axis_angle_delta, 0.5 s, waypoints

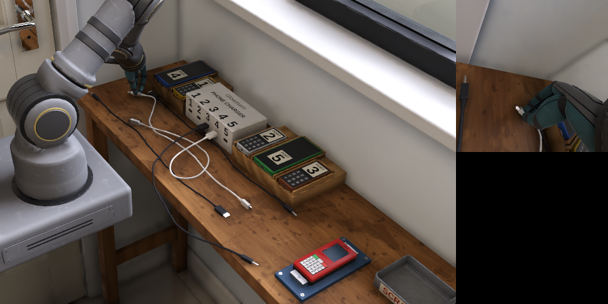R 411 304 823, 0 0 -100, 76 65 0, 0, tips 12 32 104, 18 43 105, 3 45 105. Base. Camera -267 -941 1689, 50 63 -60, 81 -59 5

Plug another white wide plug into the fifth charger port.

position: -0.3 -0.3 -0.4; rotation: 0.69 0.72 -0.09 0.5; thumb: 0.1 0.4 -0.1; index: 0.0 -0.3 -0.1; middle: 0.0 -0.1 0.0
base: 0.0 0.0 0.0
